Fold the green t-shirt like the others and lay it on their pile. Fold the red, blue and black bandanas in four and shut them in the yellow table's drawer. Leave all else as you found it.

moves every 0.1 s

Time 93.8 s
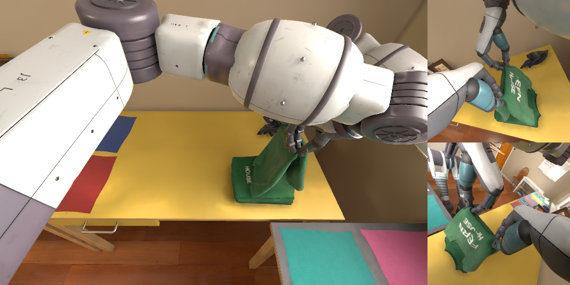C548 R562601363500600500410500457000t525549653i529571654m507562655e638584291 L562601331500600500546500411000t521451654i528431654m507436655e465531332 E500548

hold
hold
hold
hold
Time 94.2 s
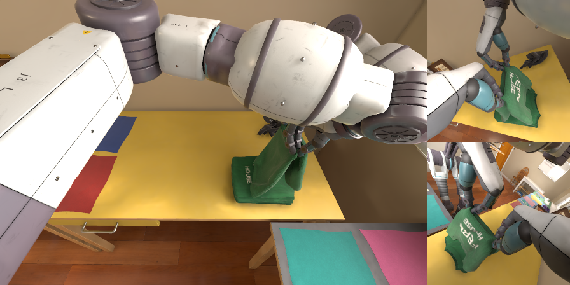C548 R562601363500600500410500457000t525549653i529571654m507562655e638584291 L562601331500600500546500411000t521451654i528431654m507436655e465531332 E500548

hold
hold
hold
hold
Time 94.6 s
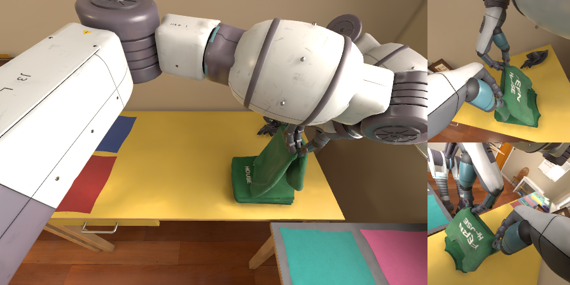C548 R562601363500600500410500457000t525549653i529571654m507562655e638584291 L562601331500600500546500411000t521451654i528431654m507436655e465531332 E500548

hold
hold
R499498501 L500499499
R500493501501502500500 L500493499500501500500
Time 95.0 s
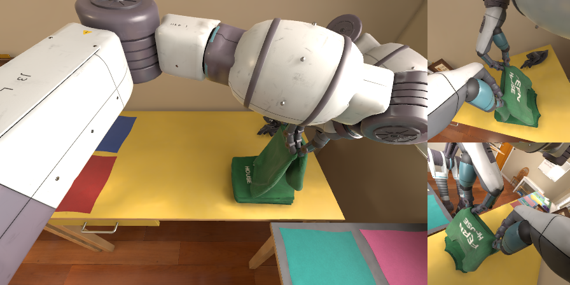C548 R562601363500600500410500457000t525549653i529571654m507562655e638584291 L562601330500600500546500411000t521451654i528431654m507436655e465531332 E500548

R501487501501504500500 L501487499500503500500
R503483500500505500500 L503483499
R505483500500505500500 L505483499500504500500
R508485501500506500500 L509485499500504500500
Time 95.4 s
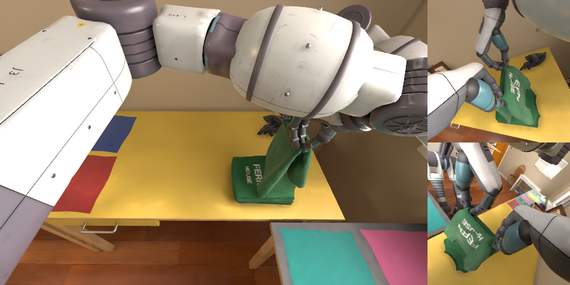C548 R564596363500600500407500462000t525549653i529571654m507562655e639582290 L564595330500600500543500410000t521451654i528431654m507436655e465528332 E500548

R512487501500506500500 L512488500500505500500
R515491501500506500500 L515491500499505500500
R516493501500505500500 L516493500499504499500
R516496502500504500500 L516495500500504499500
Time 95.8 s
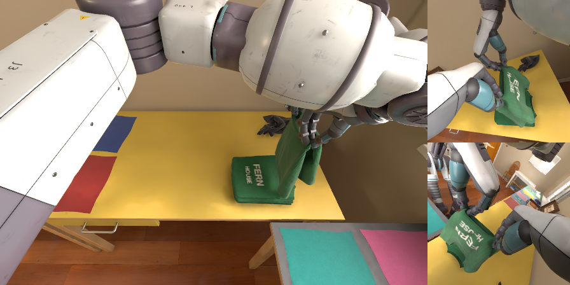C548 R569592363500600500405500469000t525549653i529570654m507562655e642580288 L569591331500600500538500408000t521451654i528431654m507436655e468526331 E500548

R516497502501504500500 L516497500e513496497
R513499502 L513499500500503500500
R510499501500502500500 L509499500
L505499500
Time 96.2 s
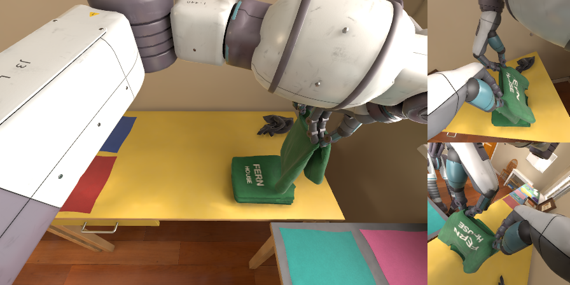C548 R574591364500600500404500473000t525549653i529570654m507562655e644579285 L574591331500600500535500406000t521451654i528431654m507436655e472525330 E500548

hold
hold
hold
hold
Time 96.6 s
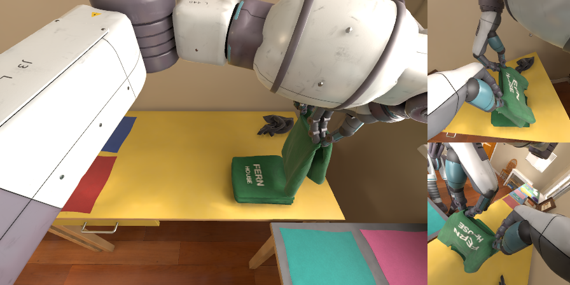C548 R575591364500600500404500473000t525549653i529570654m507562655e645579285 L575591331500600500535500406000t521451654i528431654m507436655e473525330 E500548

hold
hold
hold
hold
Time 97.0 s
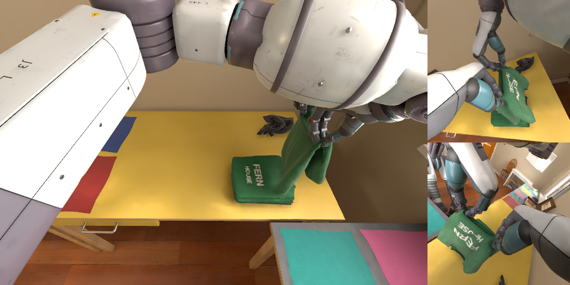C548 R575591364500600500404500473000t525549653i529570654m507562655e645579285 L575591331500600500535500406000t521451654i528431654m507436655e473525330 E500548

hold
hold
hold
hold
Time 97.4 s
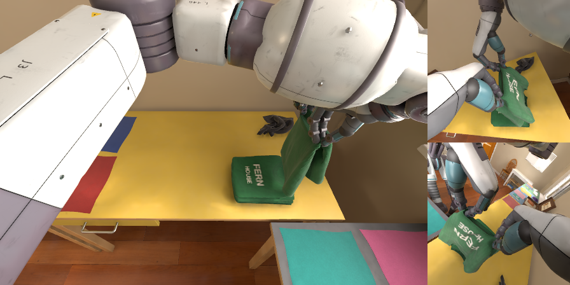C548 R575591364500600500404500473000t525549653i529570654m507562655e645579285 L575591331500600500535500406000t521451654i528431654m507436655e473525330 E500548

hold
hold
hold
hold
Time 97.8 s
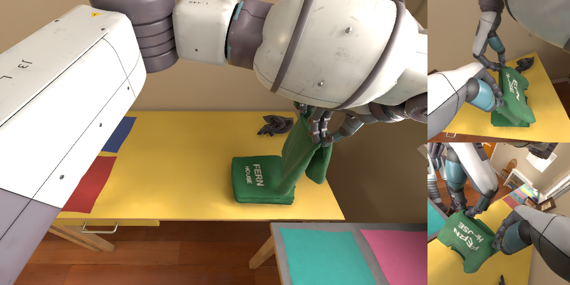C548 R575591364500600500404500473000t525549653i529570654m507562655e645579285 L575591331500600500535500406000t521451654i528431654m507436655e473525330 E500548

hold
hold
hold
hold
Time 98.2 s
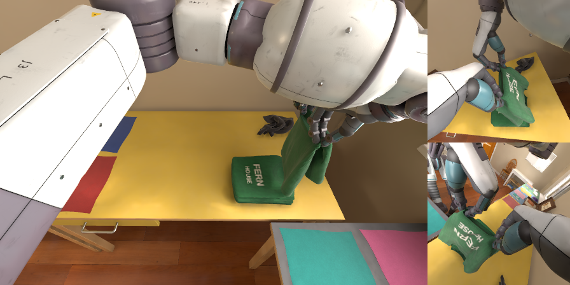C548 R575591364500600500404500473000t525549653i529570654m507562655e645579285 L575591331500600500535500406000t521451654i528431654m507436655e473525330 E500548

hold
hold
hold
hold
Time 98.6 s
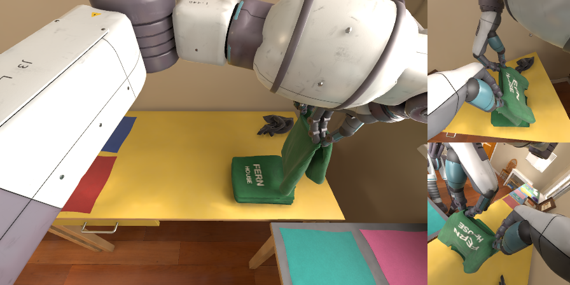C548 R575591364500600500404500473000t525549653i529570654m507562655e645579285 L575591331500600500535500406000t521451654i528431654m507436655e473525330 E500548

hold
hold
R507500502 L506500500
R513500502 L513500501500502500500
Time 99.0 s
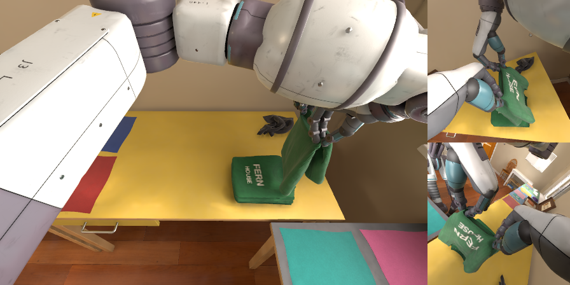C548 R575591364500600500404500473000t525549653i529570654m507562655e645579285 L576591331500600500535500406000t521451654i528431654m507436655e474525330 E500548

R518501502 L517500501
R517501502 L517501501500502500500
R516502503 L517502500499502500500
R515503503e506496494 L515503501499502500500
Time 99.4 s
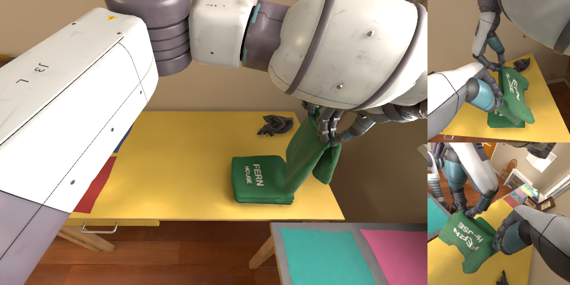C548 R582591364500600500404500473000t525549653i529570654m507562655e646578283 L582591332500600500533500406000t521451654i528431654m507436655e479526329 E500548

R512508502 L512507501500502499500
R509511501 L509512500500502499500e506505499
R504515501 L505515499e503506500
R500515501 L500515499500500500500
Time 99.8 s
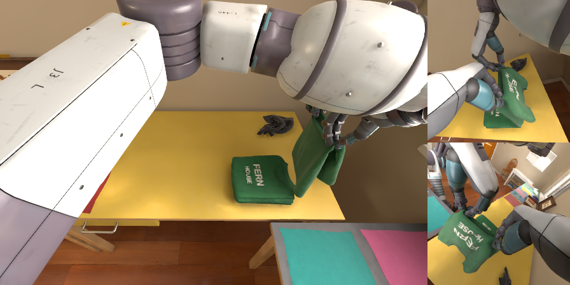C548 R586595365500600500404500473000t525549653i529570654m507562655e648578281 L586595332500600500532500405000t521451654i528431654m507436655e483527328 E500548

R493513501501499500500 L493513499
R487508501 L487508500500499500500
R483505501500498500500 L483505500
R482505501 L482505499499499500500
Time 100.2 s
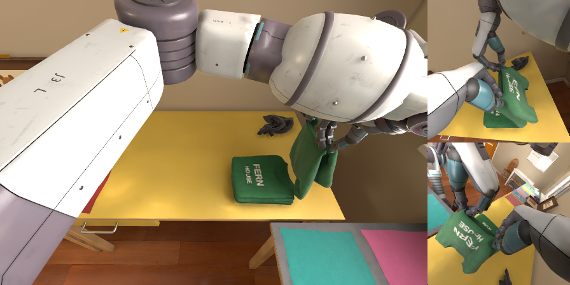C548 R582599365500600500404500472000t525549653i529570654m507562655e647580281 L582599332500600501533501406000t521451654i528431654m507436655e480530329 E500548

R482505501500498500500 L483506499499499500500
R484506501 L484507500500498500500
R484508501501498500500 L485508500500498500500e488502503
R485509501 L485509499499498500500e487502503
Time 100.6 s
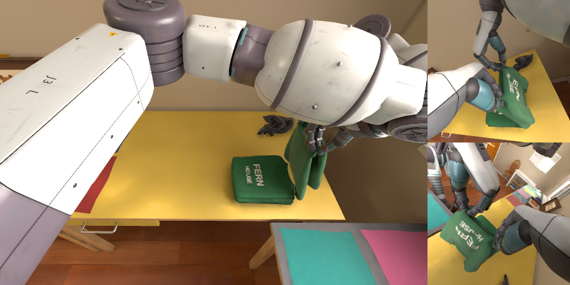C548 R576602365500600500405500469000t525549653i529570654m507562655e644583283 L576601332500600501536501407000t521451654i528431654m507436655e475531330 E500548

R485509501500498500500 L485509499
R485509501500498500500 L485510500500498500500
R485511501500498500500 L486510499
R486511501500498500500 L486511499500498500500
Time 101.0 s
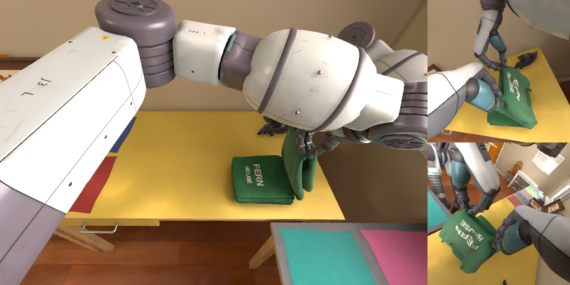C548 R571606365500600500406500466000t525549653i529571654m507562655e642585285 L571605332501600501539501408000t521451654i528431654m507436655e471533331 E500548

R487511500 L487511500
R486511500501499500500 L487512499499499500500
R486512501501499500500 L487512499499499500500
R487512501500498500500 L487512499e489517502
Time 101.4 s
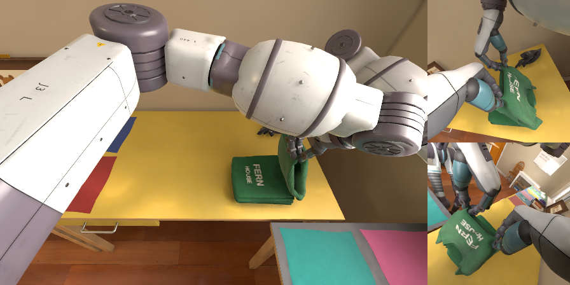C548 R565610365500600500407500464000t525549653i529571654m507562655e639588287 L566610332501600501541500409000t521451654i528431654m507436655e466536332 E500548

R488512501 L488512500499499500500e488526502
R489512501500499500500 L489513500499499500500e489524502
R491510501 L491511500e492515501
R494507500501499501500 L494507499
